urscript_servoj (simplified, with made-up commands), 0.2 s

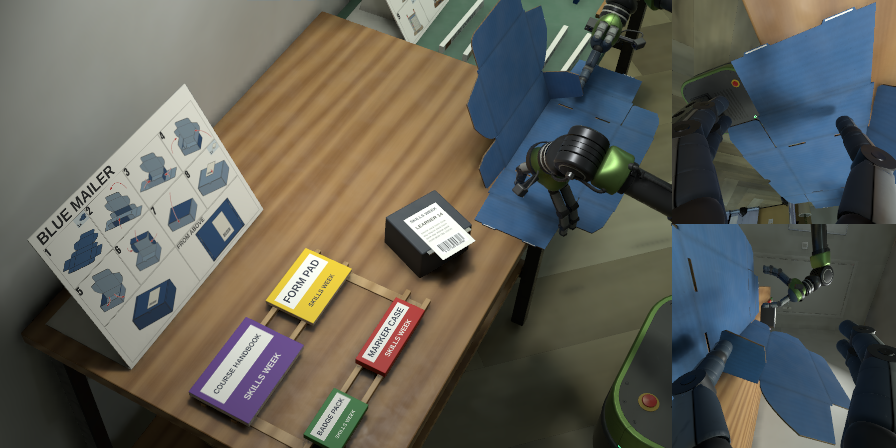R joints 18 18 69 50 -100 -115, 538 -148 107, -9 100 2, -16 -3 99, 118, tips 0 -68 145, 12 67 147, -12 67 147. L joints 9 -6 113 27 -74 151, 476 212 46, -3 -14 -99, 92 -39 3, 119, tips 0 68 146, 12 -68 147, -12 -67 147. Torso joints 616. Base. Camera 160 1466 1444, 34 -55 -76, -85 -53 0
right: servoj([0.3140, 0.3115, 1.1958, 0.8746, -1.7444, -2.0012])
right: rq_move(16)
right: set_thumb([0.000, -0.068, 0.145])
right: set_index([0.012, 0.067, 0.147])
right: set_middle([-0.012, 0.067, 0.147])
left: servoj([0.1504, -0.0979, 1.9679, 0.4770, -1.2982, 2.6427])
left: rq_move(15)
left: set_thumb([0.000, 0.068, 0.146])
left: set_index([0.012, -0.068, 0.147])
left: set_middle([-0.012, -0.067, 0.147])
set_torso([0.616])
set_base([0.000, 0.000, 0.0000])

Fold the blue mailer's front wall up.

right: servoj([0.3593, 0.2404, 1.2708, 0.8964, -1.7544, -1.9293])
right: rq_move(15)
right: set_thumb([0.000, -0.069, 0.146])
right: set_index([0.012, 0.068, 0.146])
right: set_middle([-0.012, 0.068, 0.146])
left: servoj([0.1188, -0.1047, 1.9731, 0.4873, -1.2900, 2.5661])
left: rq_move(44)
left: set_thumb([0.000, 0.059, 0.146])
left: set_index([0.012, -0.058, 0.147])
left: set_middle([-0.012, -0.058, 0.147])
